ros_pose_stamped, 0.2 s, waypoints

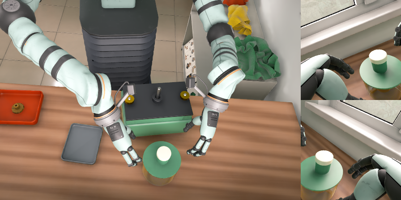R 688 6 124, -3 42 -91, 100 9 1, 55, tips 13 5 105, 18 73 105, 4 73 105. L 679 156 125, 2 -42 -91, -100 0 -2, 55, tips 13 -5 105, 18 -73 106, 3 -73 106. Base. Camera 957 -41 791, -53 13 -84, 12 99 8
right_pose: {position: {x: 0.6882, y: 0.0055, z: 0.1244}, orientation: {x: -0.657, y: -0.723, z: -0.150, w: 0.155}}
right_gripper: {position: 0.0549}
right_thumb: {thumb_x: 0.0127, thumb_y: 0.0055, thumb_z: 0.1047}
right_index: {index_x: 0.0181, index_y: 0.0733, index_z: 0.1054}
right_middle: {middle_x: 0.0038, middle_y: 0.0727, middle_z: 0.1054}
left_pose: {position: {x: 0.6787, y: 0.1565, z: 0.1250}, orientation: {x: 0.690, y: -0.691, z: 0.158, w: 0.146}}
left_gripper: {position: 0.0549}
left_thumb: {thumb_x: 0.0125, thumb_y: -0.0054, thumb_z: 0.1046}
left_index: {index_x: 0.0181, index_y: -0.0727, index_z: 0.1056}
left_middle: {middle_x: 0.0033, middle_y: -0.0730, middle_z: 0.1057}
base: {forward: 0.0000, left: 0.0000, turn_left: 0.000}

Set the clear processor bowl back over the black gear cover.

right_pose: {position: {x: 0.7138, y: 0.0069, z: 0.1116}, orientation: {x: -0.679, y: -0.691, z: -0.180, w: 0.173}}
right_gripper: {position: 0.0553}
right_thumb: {thumb_x: 0.0128, thumb_y: 0.0052, thumb_z: 0.1047}
right_index: {index_x: 0.0180, index_y: 0.0735, index_z: 0.1054}
right_middle: {middle_x: 0.0038, middle_y: 0.0728, middle_z: 0.1054}
left_pose: {position: {x: 0.7042, y: 0.1539, z: 0.1102}, orientation: {x: 0.715, y: -0.653, z: 0.183, w: 0.167}}
left_gripper: {position: 0.0553}
left_thumb: {thumb_x: 0.0126, thumb_y: -0.0050, thumb_z: 0.1045}
left_index: {index_x: 0.0180, index_y: -0.0729, index_z: 0.1056}
left_middle: {middle_x: 0.0033, middle_y: -0.0732, middle_z: 0.1058}
base: {forward: 0.0000, left: -0.0001, turn_left: 0.000}
